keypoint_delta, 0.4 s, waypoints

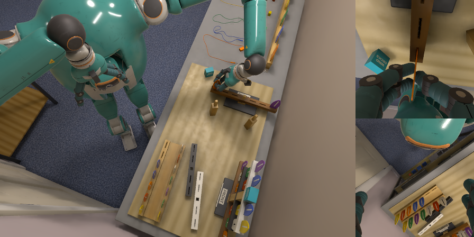R -229 605 337, 0 100 0, 82 0 57, 126, tips 0 -75 146, 12 74 147, -12 74 147. L 168 878 516, -39 89 22, -35 7 -93, 0, tips 0 7 145, 12 -6 147, -12 -8 146. Base. Camera 985, -1 93 37, 100 1 0

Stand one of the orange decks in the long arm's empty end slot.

L500493500499501496502500504t500504500i500496500m500496500 B500500500
